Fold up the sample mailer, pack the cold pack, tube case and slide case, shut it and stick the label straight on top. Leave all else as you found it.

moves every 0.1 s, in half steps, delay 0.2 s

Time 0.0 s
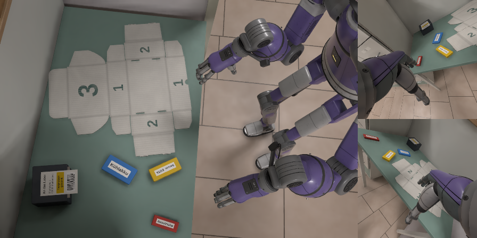C570 R551802402500600500404500470096t515488623i521606624m504606625r487607622e615810434 L560796305500600500596500530096t515512623i521394624m504394625r487393622e640796317

hold
R500490500e502492496 L500490500e503488495
R498472499499500502500e505474494 L498470499499500502500e511466488
R498452499498500504500e511454492 L498450499498500504500e515442483
R498446499e513444493 L500444500e519432485
R500450500e513442496 L502450501e519432490
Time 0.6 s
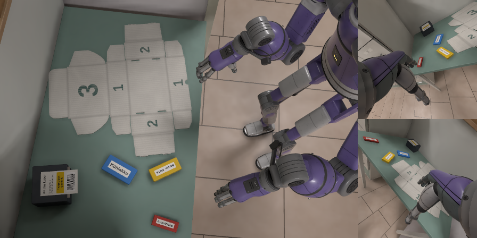C570 R550798402499600499404499470096t515488623i521606624m504606625r487607622e615807433 L560792304499600499595501530096t515512623i521394624m504394625r487393622e640793316

R502466501e520448501 L500466500e520440497
R502484501501500498500e522460505 L500488500501500498500e522452498
R502504501502500496500e518482505 L502508501502500496500e517476498
hold
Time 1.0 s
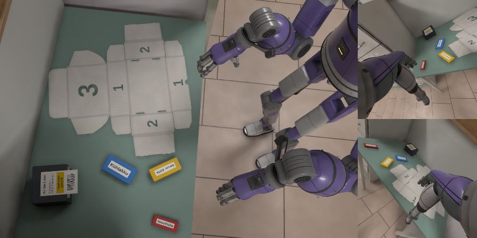C570 R550788402498600499405498470096t515488623i521606624m504606625r487607622e617796432 L560782305498600499595502530096t515512623i521394624m504394625r487393622e644778313

R502504501
hold
hold
hold
